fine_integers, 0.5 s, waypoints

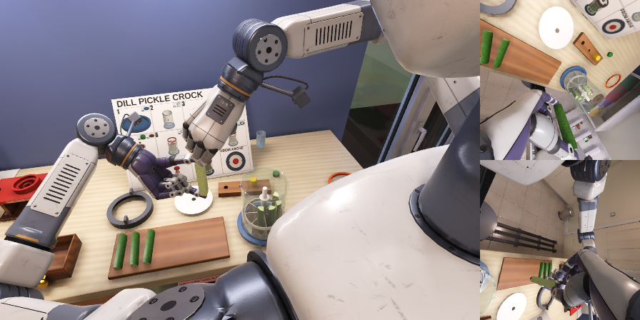R 401 111 305, 44 16 -88, -63 76 -17, 9, tips 15 30 124, 15 64 126, 6 43 74, -10 40 66, -21 39 59. L 425 133 233, -53 -85 0, 0 0 100, 67, tips 15 9 124, 16 -101 125, 6 -45 62, -10 -42 56, -22 -42 50. Base. Camera 2 203 621, 72 -29 -63, -39 -92 -2
40106,11106,30483,-9467,24821,-89,878,1530,2996,12436,1502,6403,12554,626,4343,7403,-1001,3984,6593,-2111,3903,5947,42498,13266,23318,15249,-4448,-4380,6676,1487,860,12403,1554,-10113,12509,627,-4519,6237,-996,-4239,5588,-2194,-4236,5041,0,0,0

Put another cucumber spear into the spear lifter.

41567,12063,28005,-9449,24740,-150,1271,1530,2696,12436,1502,6603,12554,619,4350,7420,-1007,3984,6577,-2117,3947,5915,42495,13287,23297,15272,-4470,-4400,5161,1497,-471,12652,1494,-8701,12762,631,-4445,6314,-996,-4339,5588,-2148,-4192,5116,-4,-15,1
